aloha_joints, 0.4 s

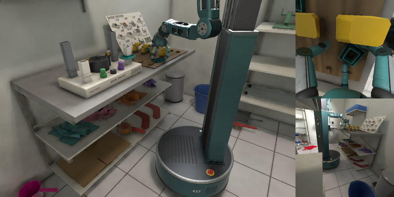R joints 47 -20 113 -12 -40 -164, 271 -236 833, 13 -20 -97, -53 81 -24, 88, tips 0 -52 152, 46 26 153, -45 26 152. Torso joints 761. Base. Camera 204 947 1199, 10 -86 -50, -99 -10 -2
[0.821, -0.345, 1.966, -0.218, -0.698, -2.870, 0.60, 0.000, -0.052, 0.152, 0.046, 0.026, 0.153, -0.045, 0.026, 0.152, 0.761, 0.000, 0.000, 0.000]

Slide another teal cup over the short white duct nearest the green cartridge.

[0.817, -0.343, 1.945, -0.228, -0.678, -2.856, 0.60, 0.000, -0.053, 0.152, 0.046, 0.027, 0.153, -0.045, 0.027, 0.152, 0.760, 0.000, 0.000, 0.000]
